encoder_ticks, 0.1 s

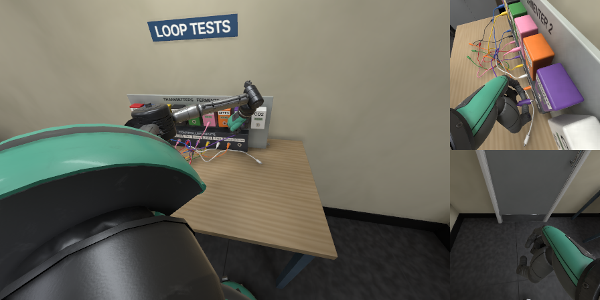R joints 14 111 -30 130 54 -56 138, 417 -417 171, 37 27 -89, 26 -95 -18, 10, tips 18 29 107, 18 65 108, 7 43 74, -10 40 66, -21 39 60. L joints 65 68 -61 87 51 -99 158, 514 523 169, 49 9 -87, 65 -70 29, 1, tips 16 -35 107, 20 -56 108, 6 -45 62, -10 -43 56, -22 -42 51. Torso joints 294. Base. Head 52 37. Camera 87 68 559, 45 63 -64, 78 -62 -6
2211,3308,1704,3525,2667,1408,3617,10,18,29,107,18,65,108,7,43,74,-10,40,66,-21,39,60,2792,2824,1351,3035,2628,925,3842,1,16,-35,107,20,-56,108,6,-45,62,-10,-43,56,-22,-42,51,294,0,0,2048,2636,2468

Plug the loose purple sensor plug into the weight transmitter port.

2211,3308,1704,3524,2667,1408,3617,10,18,29,107,18,65,108,7,43,74,-10,40,66,-21,39,60,2794,2818,1351,3028,2624,919,3854,0,19,-43,102,20,-48,104,6,-44,63,-10,-43,56,-21,-41,51,294,0,0,2048,2635,2468
